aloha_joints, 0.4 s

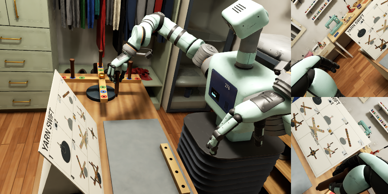R joints 109 72 -83 116 100 -74 78, 511 -140 212, 0 0 -100, 95 30 0, 12, tips 13 27 104, 20 52 105, 5 52 105. L joints 72 126 -33 107 144 -92 44, 381 432 371, 0 0 -100, -100 0 0, 81, tips 13 10 103, 18 -89 104, 3 -90 105. Torso joints 220. Base. Camera 647 684 626, -27 -83 -50, -96 24 13
[1.252, 2.192, -0.583, 1.872, 2.505, -1.603, 0.770, 1.00, 0.013, 0.010, 0.103, 0.018, -0.089, 0.104, 0.003, -0.090, 0.105, 1.908, 1.264, -1.443, 2.032, 1.754, -1.295, 1.355, 0.15, 0.013, 0.027, 0.104, 0.020, 0.052, 0.105, 0.005, 0.052, 0.105, 0.220, 0.000, 0.000, 0.000]

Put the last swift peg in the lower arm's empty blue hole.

[1.251, 2.191, -0.583, 1.872, 2.504, -1.604, 0.770, 1.00, 0.013, 0.010, 0.103, 0.018, -0.089, 0.104, 0.003, -0.090, 0.105, 1.813, 1.385, -1.439, 1.917, 1.751, -1.244, 1.181, 0.00, 0.014, 0.034, 0.103, 0.019, 0.048, 0.104, 0.005, 0.049, 0.104, 0.220, 0.000, 0.000, 0.000]
